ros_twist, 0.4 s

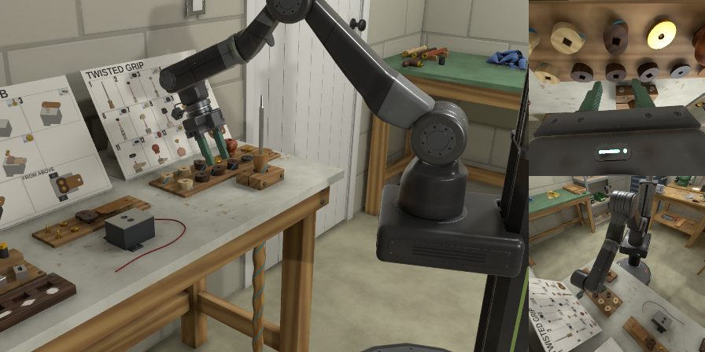R 599 -105 54, -40 14 -91, -35 -94 0, 50. Base. Camera 169 1306 600, 20 -91 -37, -98 -22 2

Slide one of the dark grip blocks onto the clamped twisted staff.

twist: {linear: {x: 0.000, y: 0.000, z: -0.055}, angular: {x: 0.00, y: 0.00, z: 0.01}}
gripper: {position: 0.050}
cmd_vel: {linear: {x: 0.000, y: 0.000}, angular: {z: 0.000}}
